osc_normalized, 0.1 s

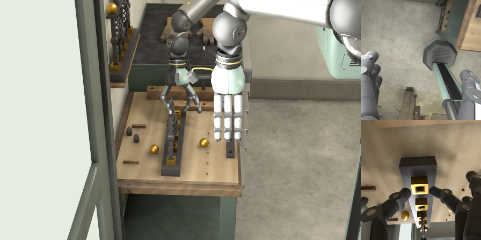R 551 -281 932, -1 36 -93, -100 1 1, 29, tips 0 -25 145, 23 78 145, 0 21 146, -23 78 145. L 409 338 1268, 0 0 -100, 0 -100 0, 126, tips 0 76 145, 23 -74 147, 0 -74 147, -23 -74 147. Base. Camera 479 1578 2025, 3 -85 -52, -100 -3 -1

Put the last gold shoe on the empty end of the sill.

[-0.028, -0.026, 0.038, -0.021, 0.065, -0.202, 0.37, 0.000, 0.000, 0.000, 0.000, 0.024, -0.015, 0.000, 0.000, 0.000, 0.000, 0.033, -0.021, 0.000, 0.000, 0.000, 0.000, 0.000, 0.000, -1.00, 0.000, 0.000, 0.000, 0.000, 0.000, 0.000, 0.000, 0.000, 0.000, 0.000, 0.000, 0.000, 0.000, 0.000, 0.000]
